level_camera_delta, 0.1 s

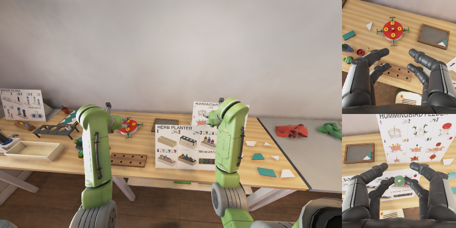R 233 436 459, 10 77 63, 99 -1 -15, 44, tips 18 -30 147, 18 30 146, -18 17 149, -18 -16 148. L -284 446 438, -12 77 63, 98 0 18, 39, tips 18 27 147, 18 -28 147, -18 -28 147, -18 27 146. Base. Camera 775, 0 65 76, 100 0 0

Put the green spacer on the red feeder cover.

R502500499500500500499t500500500i500500500m500488496r500512496 L502499499500500500501i500499500m500499501r500501500 B511512513
